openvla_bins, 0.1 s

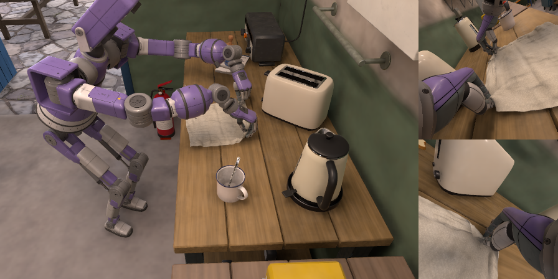R 152 -33 1255, 7 75 66, 100 -2 -9, 0, tips 15 44 123, 21 55 125, 4 53 124, -12 50 122. L 145 -175 1419, 4 78 62, -45 -54 71, 0, tips 16 -40 122, 17 -54 124, 7 -45 63, -10 -43 56. Camera 1691, -2 -75 -66

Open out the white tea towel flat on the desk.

128 128 128 128 128 128 0 128 128 128 128 128 128 128 128 128 128 128 128 128 128 128 128 128 128 1 128 128 128 128 128 128 128 128 128 128 128 128
